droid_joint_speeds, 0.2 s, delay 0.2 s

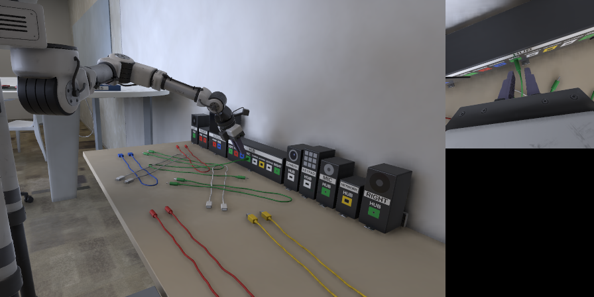R joints -55 102 107 97 -77 -47 -45, 878 81 88, 52 -4 -86, -9 -100 -1, 21. Torso joints 622. Base. Camera 212 -796 380, 53 81 -25, 84 -54 4

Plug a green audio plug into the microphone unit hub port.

[-0.19, -0.19, -0.14, 0.24, -0.45, -0.03, 1.40, 0.80, 0.004, 0.000, 0.000, 0.00]
